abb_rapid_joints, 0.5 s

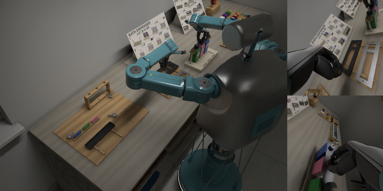R joints 99 12 -103 42 -112 101 -61, 641 -269 165, 0 0 -100, -2 -100 0, 24, tips 15 27 124, 25 65 125, 6 67 125. L joints 103 53 -90 126 62 -75 66, 480 170 226, 0 0 -100, -98 20 0, 25, tips 15 -29 124, 24 -68 125, 6 -69 125. Torso joints 291. Base. Camera -466 845 1139, 61 -35 -72, -49 -87 1
T_ROB_R: MoveAbsJ [99.3,11.7,-103.0,41.5,-111.7,101.2,-60.9], vmax, fine, tool0;
T_ROB_R: g_MoveTo 24.0;
T_ROB_R: Set_thumb [14.7,27.2,123.8];
T_ROB_R: Set_index [24.8,65.3,125.4];
T_ROB_R: Set_middle [5.6,67.1,125.2];
T_ROB_L: MoveAbsJ [103.5,53.0,-89.6,126.2,62.2,-75.0,65.7], vmax, fine, tool0;
T_ROB_L: g_MoveTo 24.7;
T_ROB_L: Set_thumb [14.6,-28.7,123.6];
T_ROB_L: Set_index [23.6,-68.1,125.3];
T_ROB_L: Set_middle [6.4,-68.6,124.7];
Set_torso [291.4];
Set_base [0.0,0.0,0.0];

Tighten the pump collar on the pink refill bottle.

T_ROB_R: MoveAbsJ [100.5,16.1,-103.6,51.1,-112.8,98.9,-62.6], vmax, fine, tool0;
T_ROB_R: g_MoveTo 23.9;
T_ROB_R: Set_thumb [14.9,26.0,123.9];
T_ROB_R: Set_index [24.8,66.6,125.6];
T_ROB_R: Set_middle [5.7,68.2,125.2];
T_ROB_L: MoveAbsJ [103.5,53.0,-89.6,126.3,62.2,-75.0,65.8], vmax, fine, tool0;
T_ROB_L: g_MoveTo 9.6;
T_ROB_L: Set_thumb [16.3,-47.9,117.1];
T_ROB_L: Set_index [22.5,-57.5,122.9];
T_ROB_L: Set_middle [6.3,-59.7,121.9];
